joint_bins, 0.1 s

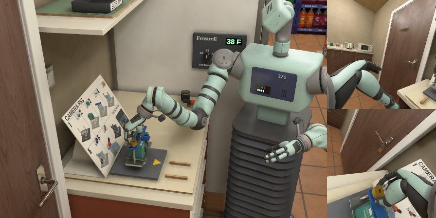R joints 53 9 30 91 17 -124 56, 580 -394 164, 0 0 -100, 75 -66 0, 11, tips 4 23 105, 20 55 105, 5 38 59. L joints 12 31 -16 135 45 -56 85, 434 88 183, 26 -86 -45, -95 -16 -25, 81, tips 13 10 103, 18 -89 104, 3 -89 105. Torso joints 280. Base. Camera 1554 294 952, -76 -43 -48, -49 87 -1

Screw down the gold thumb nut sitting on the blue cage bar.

128 128 128 128 128 128 128 0 128 128 128 127 128 128 128 128 128 128 128 128 128 128 128 128 255 128 128 128 128 128 128 128 128 128 128 128 128 128
